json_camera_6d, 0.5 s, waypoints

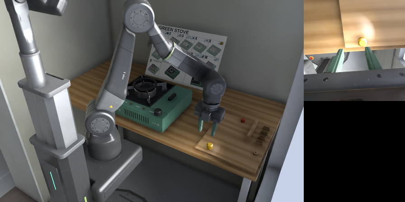R 227 123 1137, 0 83 55, 85 30 -44, 46. Base. Camera 829, -1 -84 -55
{"arm": {"position": [0.227, 0.123, 1.137], "rotation": [0.534, -0.468, 0.704, 0.845, 0.297, -0.444], "gripper": 0.046}, "base": [0.000, 0.000, 0.000]}

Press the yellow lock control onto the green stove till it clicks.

{"arm": {"position": [0.246, 0.137, 1.130], "rotation": [0.529, -0.468, 0.708, 0.849, 0.287, -0.444], "gripper": 0.046}, "base": [0.000, 0.000, 0.000]}
